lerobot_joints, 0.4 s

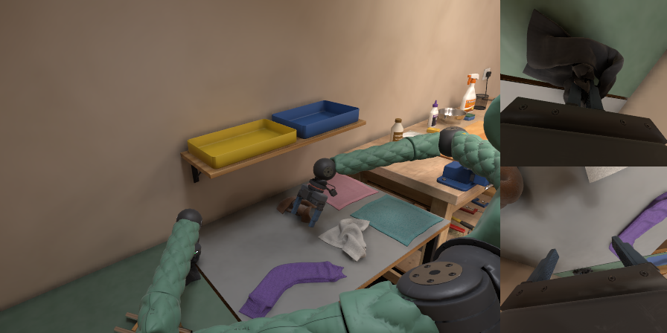R joints 81 46 -93 109 93 -55 -26, 740 -72 104, 5 50 -87, -100 9 0, 100. L joints 60 49 -65 91 55 -81 -42, 894 378 33, 30 10 -95, 94 16 31, 10. Torso joints 648. Camera -49 678 856, 75 -50 -43, -57 -82 -6
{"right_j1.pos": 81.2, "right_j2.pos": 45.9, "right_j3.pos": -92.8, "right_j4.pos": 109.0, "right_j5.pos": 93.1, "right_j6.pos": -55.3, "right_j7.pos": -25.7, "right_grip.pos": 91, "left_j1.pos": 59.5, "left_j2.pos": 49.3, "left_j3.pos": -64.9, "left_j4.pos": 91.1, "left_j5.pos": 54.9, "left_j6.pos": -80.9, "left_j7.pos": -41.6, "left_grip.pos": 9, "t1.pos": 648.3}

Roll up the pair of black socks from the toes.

{"right_j1.pos": 81.2, "right_j2.pos": 45.9, "right_j3.pos": -92.8, "right_j4.pos": 109.0, "right_j5.pos": 93.1, "right_j6.pos": -55.3, "right_j7.pos": -25.7, "right_grip.pos": 91, "left_j1.pos": 59.6, "left_j2.pos": 49.1, "left_j3.pos": -64.9, "left_j4.pos": 90.6, "left_j5.pos": 55.0, "left_j6.pos": -80.9, "left_j7.pos": -41.8, "left_grip.pos": 4, "t1.pos": 648.3}
